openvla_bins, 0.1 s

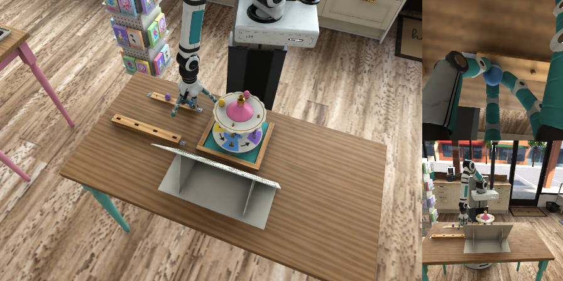R -86 -167 1344, 1 55 83, -39 -77 51, 20, tips 0 -18 146, 98 -32 141, 11 15 147, -10 15 146, -100 -33 139. Base. Camera 1061, -1 -55 -83

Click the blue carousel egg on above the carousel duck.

128 124 121 128 128 128 8 128 128 128 126 129 129 128 128 128 128 128 128 130 128 129 128 128 128
